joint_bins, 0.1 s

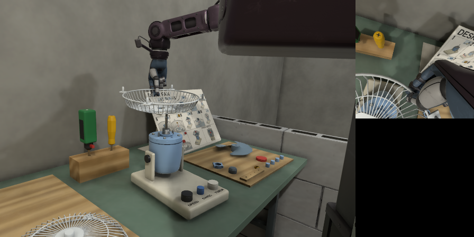R joints 95 89 -105 77 91 -78 47, 347 -535 285, -28 50 -82, 41 -71 -57, 0, tips 12 33 104, 19 42 105, 5 42 105, -9 36 47, -18 35 43. Torso joints 786. Base. Camera 112 260 363, 19 -96 -20, -98 -20 4

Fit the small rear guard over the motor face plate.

126 125 127 122 132 128 117 1 128 128 128 128 128 128 128 128 128 128 128 128 128 128 128 128 128 128 128
